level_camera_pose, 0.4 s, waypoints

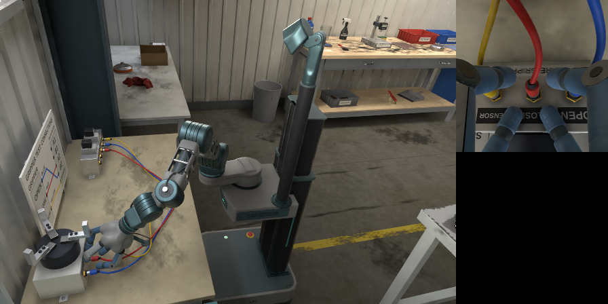R -362 861 639, -67 73 -13, -37 -48 -79, 44, tips 0 -36 158, 34 0 157, 0 26 156, -29 0 156. Base. Camera 928, 4 56 83, 100 -7 0
R409715410433573487463452421044t500500500i500500500m500500500r500500500 B500500500

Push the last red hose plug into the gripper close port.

R409715410433573487463452421052t500504500i499500500m500512503r494500502
